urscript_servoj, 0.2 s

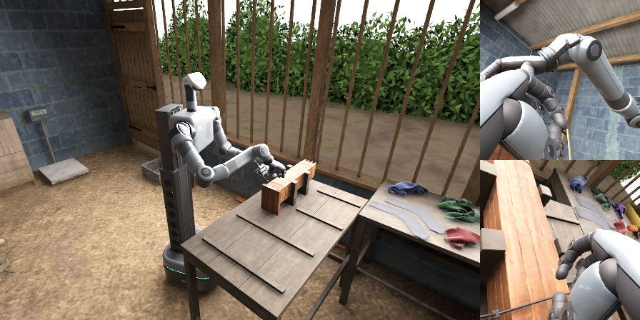R joints 45 37 -51 105 34 -70 38, 608 -28 999, 4 -3 -100, 89 46 2, 6, tips 17 30 107, 25 62 109, 6 44 75, -13 41 66. L joints 7 13 -6 83 127 -81 -49, 454 24 976, -37 -93 -8, -60 30 -74, 0, tips 14 -43 106, 24 -48 109, 6 -45 63, -14 -43 56. Torso joints 728. Base. Camera 873 -1435 1815, -30 85 -44, 94 34 0
servoj([0.7869, 0.6537, -0.8947, 1.8402, 0.6006, -1.2211, 0.6640]) # right
rq_move(238) # right
set_thumb([0.017, 0.030, 0.107]) # right
set_index([0.025, 0.062, 0.109]) # right
set_middle([0.006, 0.044, 0.075]) # right
set_ring([-0.013, 0.041, 0.066]) # right
servoj([0.1302, 0.2312, -0.1039, 1.4477, 2.2159, -1.4118, -0.8506]) # left
rq_move(255) # left
set_thumb([0.014, -0.043, 0.106]) # left
set_index([0.024, -0.048, 0.109]) # left
set_middle([0.006, -0.045, 0.063]) # left
set_ring([-0.014, -0.043, 0.056]) # left
set_torso([0.728])
set_base([0.000, 0.000, 0.0000])

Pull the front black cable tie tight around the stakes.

servoj([0.7893, 0.6919, -0.9008, 1.8810, 0.6679, -1.1658, 0.5199]) # right
rq_move(237) # right
set_thumb([0.017, 0.031, 0.107]) # right
set_index([0.025, 0.062, 0.108]) # right
set_middle([0.006, 0.043, 0.075]) # right
set_ring([-0.013, 0.041, 0.067]) # right
servoj([0.1678, 0.2594, -0.1205, 1.4476, 2.1315, -1.4418, -0.9639]) # left
set_thumb([0.018, -0.048, 0.103]) # left
set_index([0.023, -0.041, 0.104]) # left
set_ring([-0.013, -0.043, 0.056]) # left
set_base([0.000, 0.000, -0.0003])
